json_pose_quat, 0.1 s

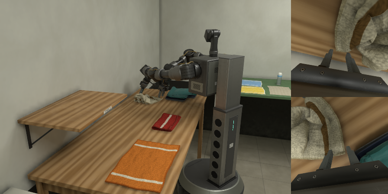R 557 96 45, 36 8 -93, 23 -97 0, 43. L 749 193 47, 34 26 -90, -62 79 0, 41. Base. Camera -1174 1568 765, 76 -57 -31, -60 -80 -2
{"right": {"position": [0.557, 0.096, 0.045], "rotation": [0.019, -0.976, -0.113, -0.186], "gripper": 0.043}, "left": {"position": [0.749, 0.193, 0.047], "rotation": [0.207, -0.319, 0.922, 0.072], "gripper": 0.041}, "base": [0.000, 0.000, 0.000]}

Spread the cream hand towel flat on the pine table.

{"right": {"position": [0.560, 0.098, 0.032], "rotation": [0.020, -0.979, -0.099, -0.174], "gripper": 0.040}, "left": {"position": [0.752, 0.191, 0.032], "rotation": [0.200, -0.356, 0.910, 0.079]}}
